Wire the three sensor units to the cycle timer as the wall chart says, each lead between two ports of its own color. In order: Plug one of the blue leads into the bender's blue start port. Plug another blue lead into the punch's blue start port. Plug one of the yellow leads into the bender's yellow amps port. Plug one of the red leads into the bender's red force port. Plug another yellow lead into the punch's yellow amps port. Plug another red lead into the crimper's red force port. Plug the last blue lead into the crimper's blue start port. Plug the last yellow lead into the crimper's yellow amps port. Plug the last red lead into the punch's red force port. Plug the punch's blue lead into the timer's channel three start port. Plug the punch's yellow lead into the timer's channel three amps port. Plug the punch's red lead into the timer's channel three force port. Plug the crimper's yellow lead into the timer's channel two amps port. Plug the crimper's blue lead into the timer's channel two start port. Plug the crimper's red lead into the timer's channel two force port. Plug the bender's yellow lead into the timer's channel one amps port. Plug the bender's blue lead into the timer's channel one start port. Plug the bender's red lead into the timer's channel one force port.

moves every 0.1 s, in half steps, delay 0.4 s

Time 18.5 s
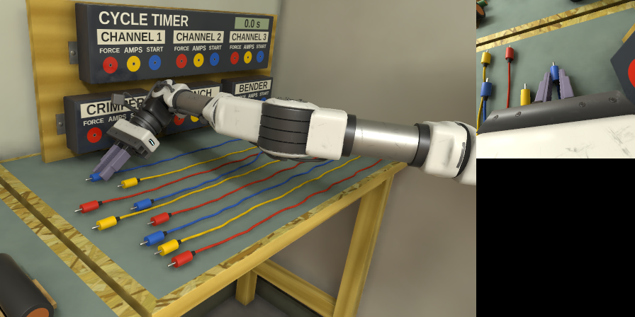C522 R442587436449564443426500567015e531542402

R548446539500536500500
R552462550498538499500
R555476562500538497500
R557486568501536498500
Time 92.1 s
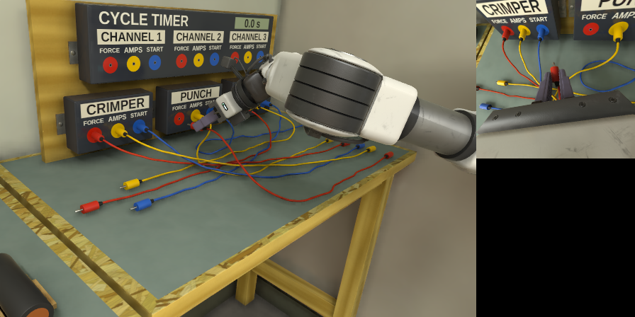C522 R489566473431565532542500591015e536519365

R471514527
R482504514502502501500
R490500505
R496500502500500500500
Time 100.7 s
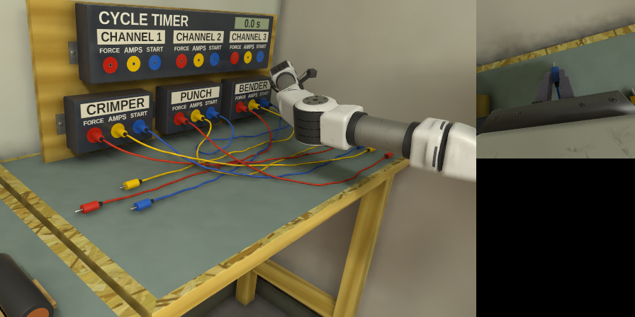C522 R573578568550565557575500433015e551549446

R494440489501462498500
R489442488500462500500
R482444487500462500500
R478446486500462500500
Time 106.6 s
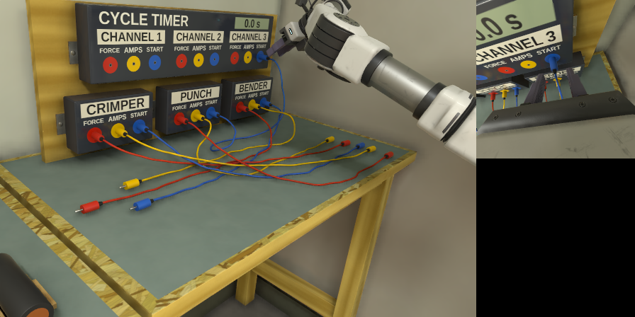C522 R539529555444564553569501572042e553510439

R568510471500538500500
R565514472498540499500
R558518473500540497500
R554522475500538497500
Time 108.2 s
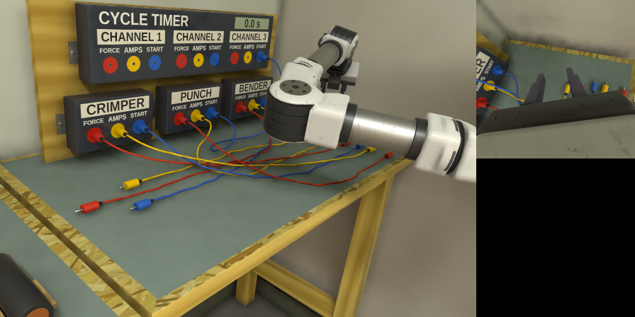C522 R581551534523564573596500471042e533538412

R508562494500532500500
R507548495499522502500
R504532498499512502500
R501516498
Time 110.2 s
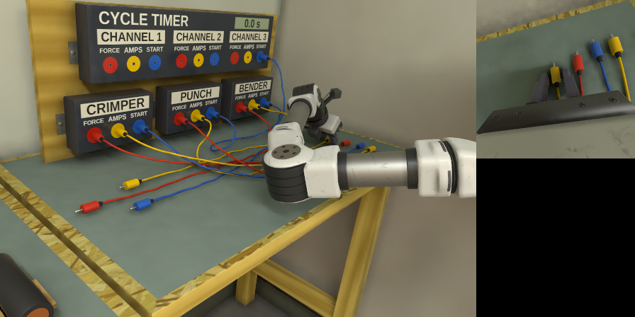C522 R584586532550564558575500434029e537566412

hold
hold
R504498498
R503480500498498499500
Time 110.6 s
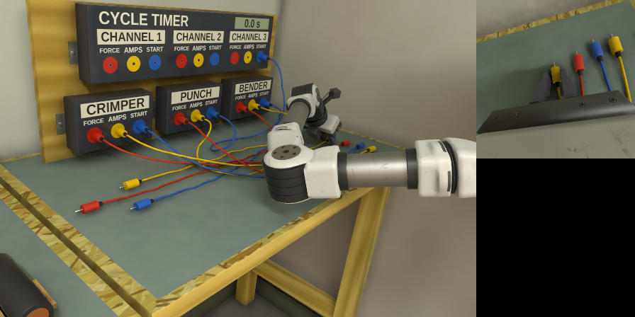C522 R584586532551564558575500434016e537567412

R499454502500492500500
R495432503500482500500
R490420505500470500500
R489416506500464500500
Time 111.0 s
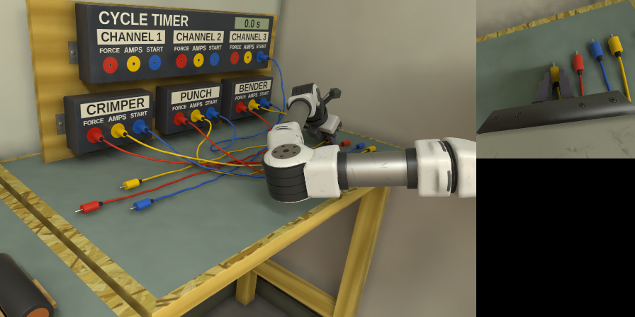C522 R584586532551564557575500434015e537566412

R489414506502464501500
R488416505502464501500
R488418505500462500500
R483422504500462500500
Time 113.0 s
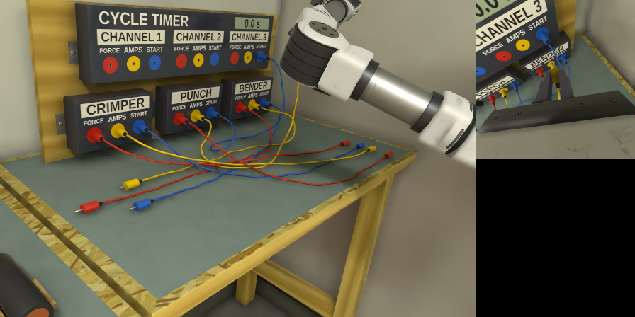C522 R545529538461565565586499552015e539514417

R465514525500486500500
R478508516
R489502509
hold
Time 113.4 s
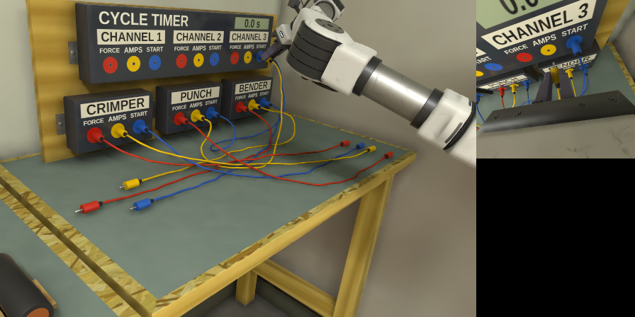C522 R529532543445564553570500572015e543513424

hold
hold
hold
R500500500494500492500
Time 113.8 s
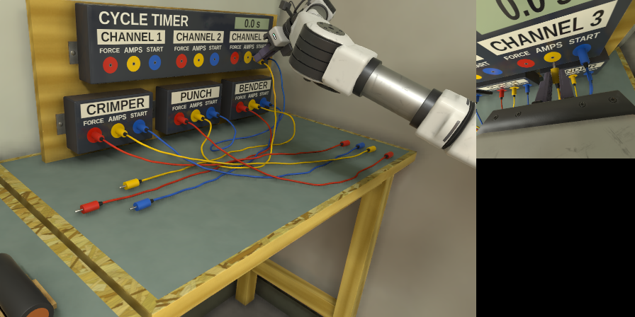C522 R525534546443564551567500574015e545514429

R500500500486500485500
R500498500486498485500
R497498500489498488500
R496498502492500493500
R495500503497500497500
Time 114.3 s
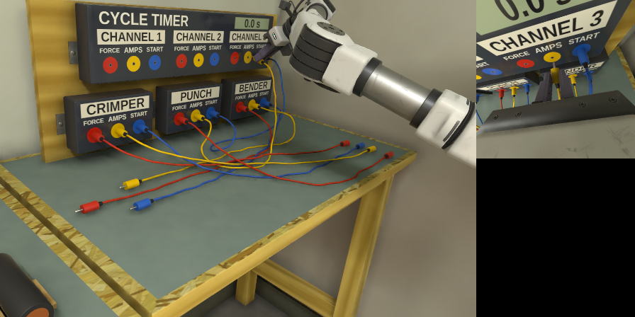C522 R525534546445566550567500574015e545514430

hold
hold
hold
R496500502
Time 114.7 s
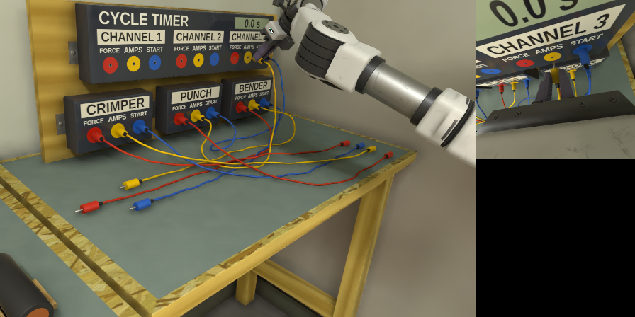C522 R524533546451575544567500575015e548513434

R492500506
R488500511
R487500512
R485500514
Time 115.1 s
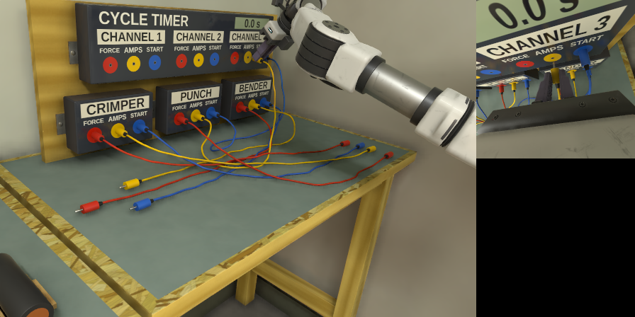C522 R524534547451575544567500575015e548514434

R485498514
R488498511
hold
hold
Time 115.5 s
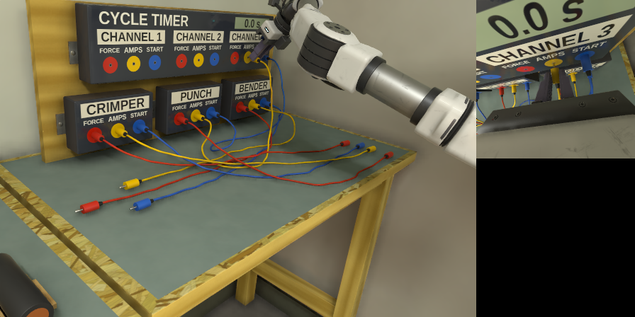C522 R522534549451576543567500575015e549514436

R497500503
R500498500503500503510
R500498500502500501509
hold
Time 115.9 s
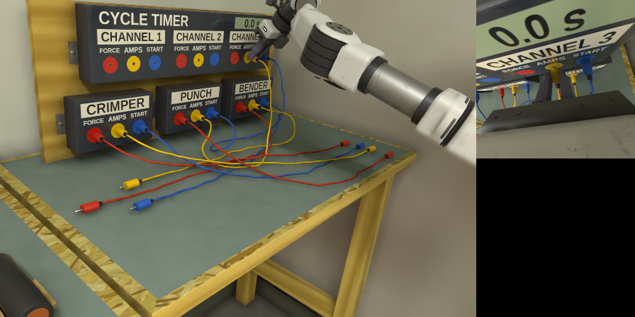C522 R521534550452576543567500575015e551514438

hold
hold
hold
hold
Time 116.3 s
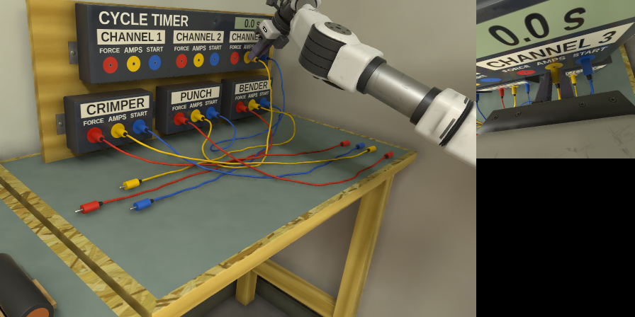C522 R521534550451576543566500575015e550514438

R503500497
R505500494500500500476
hold
hold
hold
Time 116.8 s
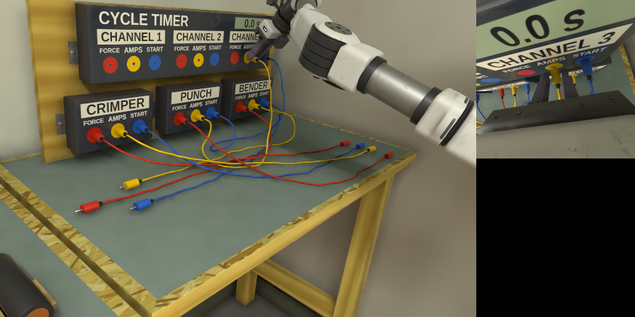C522 R521533550451576544566500575024e550514438

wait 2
R492500509500500500500
R481500518502500501500
R479500518
hold
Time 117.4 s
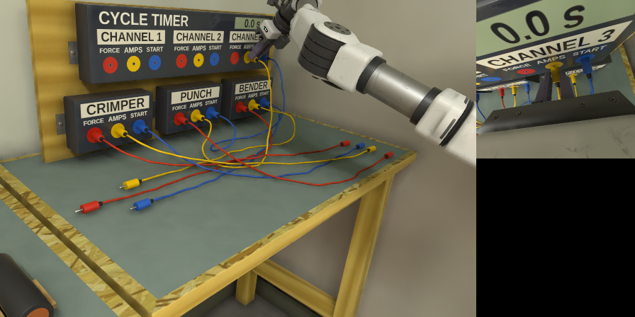C522 R521533549451575544567500575015e550514437

hold
R489504509
R495504503
R503504497502500501500
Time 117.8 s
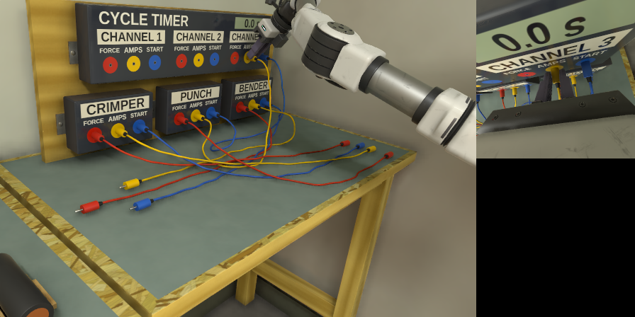C522 R520533550452576543567500575016e551514439

R504504495
hold
hold
R503504497498500499511
hold
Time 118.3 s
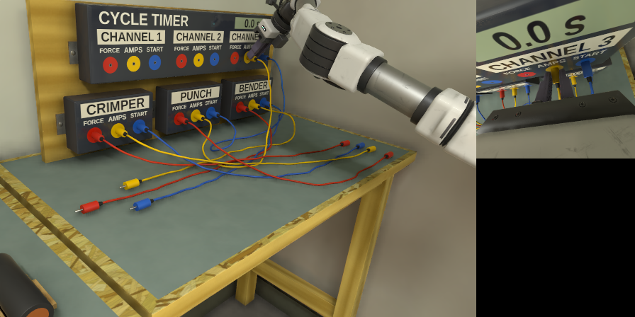C522 R520533550451575544567500574015e550514438

hold
hold
R503498497498500499516
R516488488
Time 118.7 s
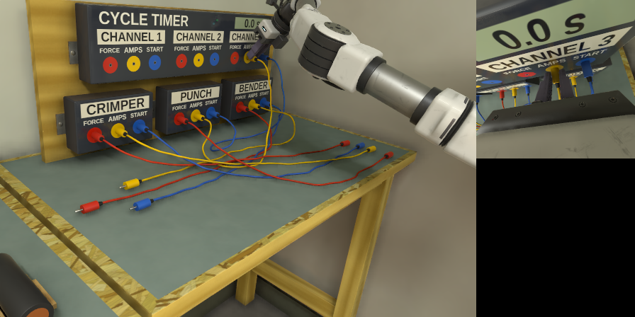C522 R520533550450574545567500574015e550514438

R531476474
R553468461500504500500
R571468453500512500500
R588480454502522501500e474494451
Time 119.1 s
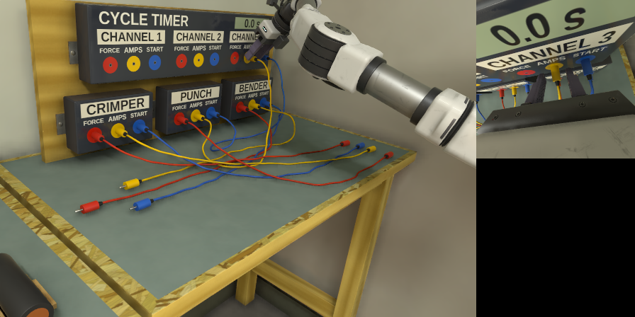C522 R521533549451575544567500574042e550514437

R598494461503530500500e473504452
R603504465503536500500e476508458
R604506466502538501500
R607506466502538501500
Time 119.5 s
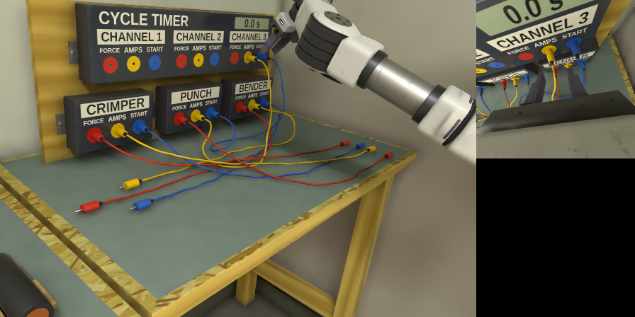C522 R534527541453575547571500570042e547510430

R607506466503538500500
R607506466503538500500
R605506465503538500500
R608506464504538498500
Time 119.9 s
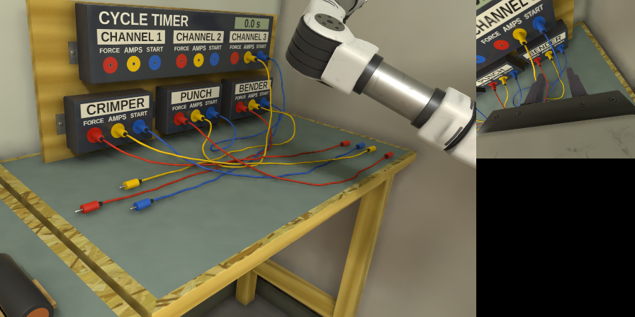C522 R556527533466573559587501550042e542511420

R607506466504538498500
R603508468501538498500e493526505
R599512469501538498500
R590522473504538498500
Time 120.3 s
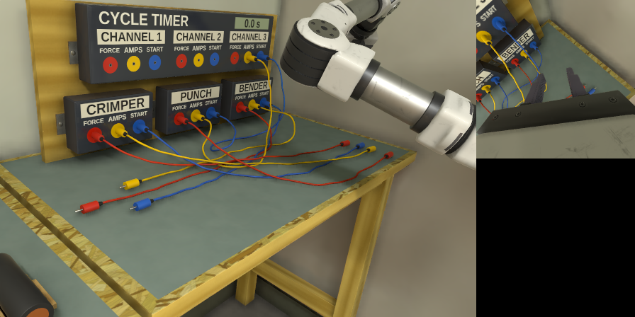C522 R578529525482571568597501524042e539513415

R581530478504538498500
R570544481503538500500
R560556483503538500500
R550568483503538497500
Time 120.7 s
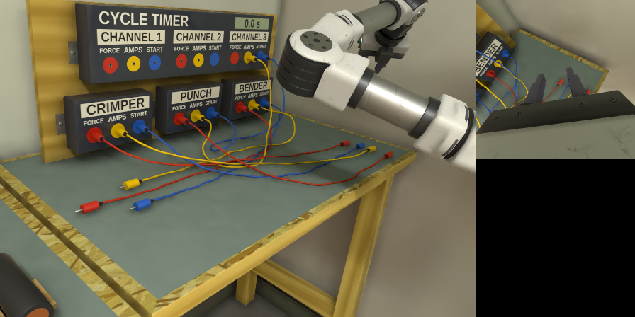C522 R600531518502569572600500496042e538518415

R539578483503536497500
R530590484503536497500
R523598483503536497500
R519600485503536497500
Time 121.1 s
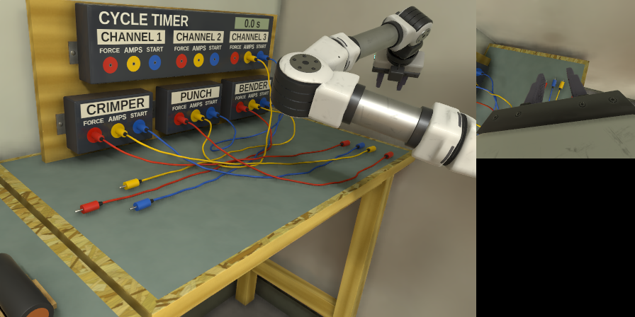C522 R614541514523567570595501469042e536527417

R516594485503534497500
R512574489501526498500
R505552494500516500500
R503530497
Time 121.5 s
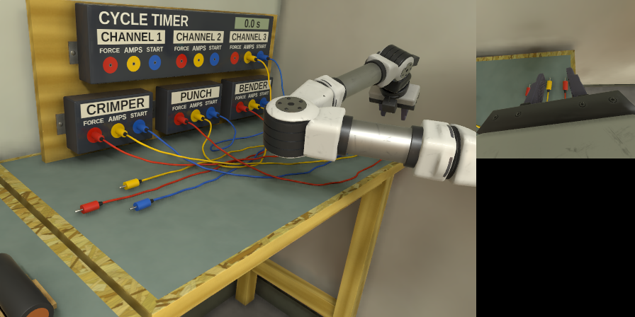C522 R620561510542565563583500445042e534545414

R501516498500502500500
hold
hold
hold
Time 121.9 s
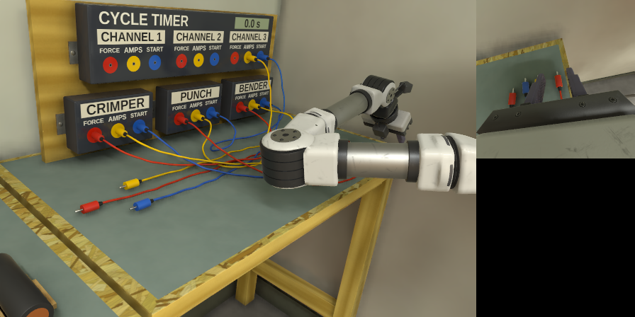C522 R622575508553564556573500432042e534558410

hold
R500516503500498500477
R499532504
R500540503
R499536502
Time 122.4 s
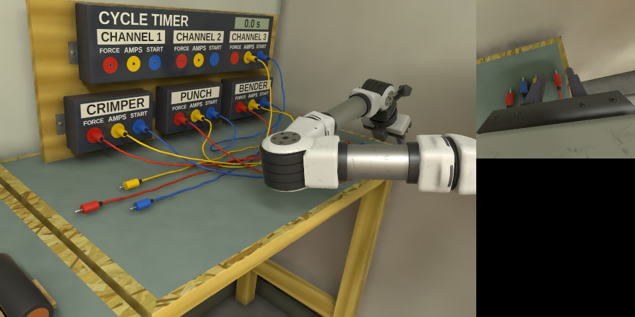C522 R622576508553564556573500431042e534560409

R500532500499500502500
R500524500e504516498
R500514500
hold
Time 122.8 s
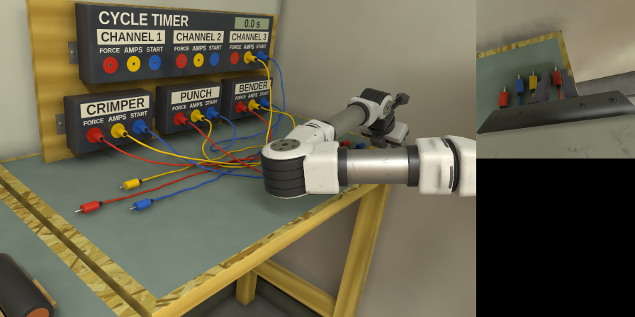C522 R622583509552564556573500432020e535563409

hold
R500502500500500500481
hold
hold
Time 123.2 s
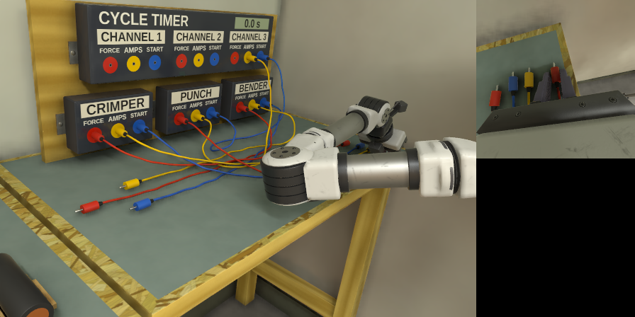C522 R622587509552564556573500432019e536566408

hold
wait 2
R500498500
R500478500500498500500
R497452500500494500500
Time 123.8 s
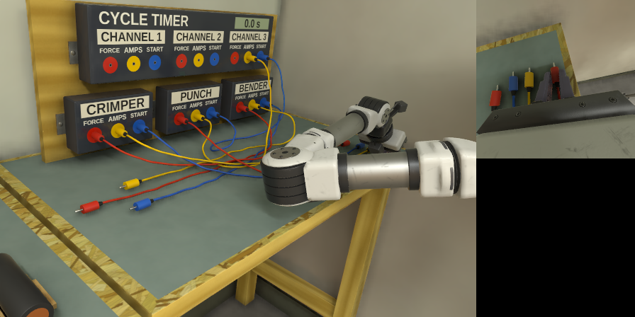C522 R622587509552564556573500432015e536566408

R493424505500484500500
R488404511500474500500
R485394514502470501500
R483392517502468501500
R479392518500466500500
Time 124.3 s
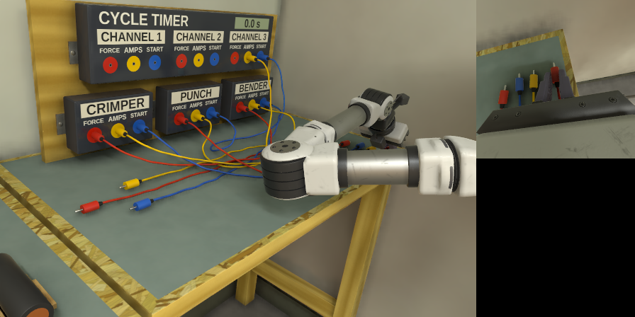C522 R621580509550564558576500435015e535563409

R472394520500464500500
R462404520500462500500
R450418517500462500500
R436432513500464500500
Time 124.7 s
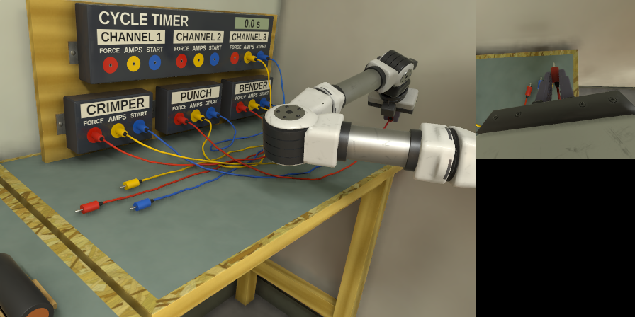C522 R618557512535565568588501453015e534549414

R421446511502464501500
R407462509502462501500
R397476508500462500500
R390488510500464500500
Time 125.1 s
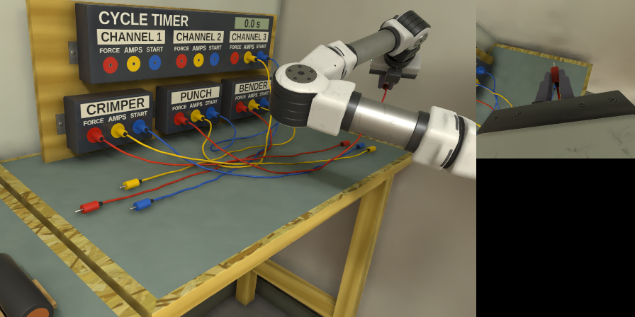C522 R609538516516565575598500479015e535532417

R386496512502464501500
R385498516502466501500
R385498519500466500500
R385498519499466502500
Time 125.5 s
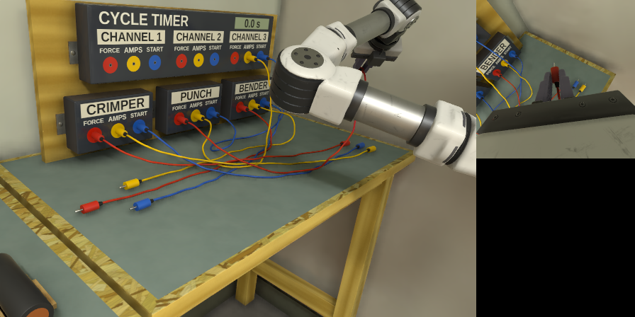C522 R589530518495564576600500507015e535524412

R388498519499466502500e502494501
R388496519502466501500e503496508
R388498519502466501500e504494511
R389498517499466502500e505490515
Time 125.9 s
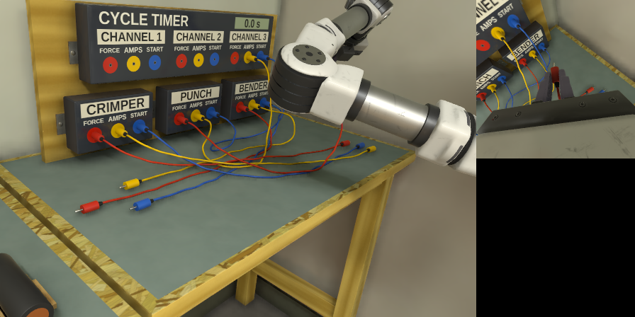C522 R564530521476564573595500532015e534523407

R391500519499466502500
R401512525502466501500
R416524533502470501500
R438524534500480503500
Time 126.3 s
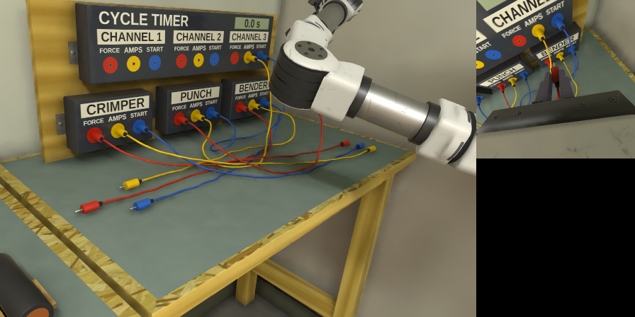C522 R540529525458564564584500555015e534521408

R461516530500488503500
R480506520
R491502511
hold
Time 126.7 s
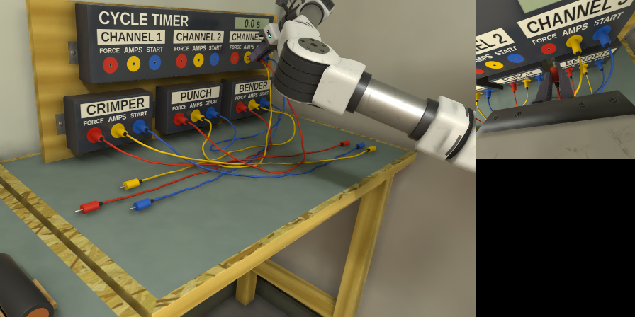C522 R519532531445564553569500572015e536520414

hold
hold
R497502503
R492504506
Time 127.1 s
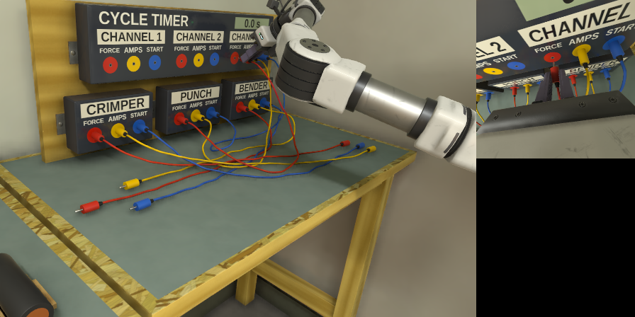C522 R515533535442564551566500575015e538521419

R491504508
R491502508
R492500509
R488500511
R483500514
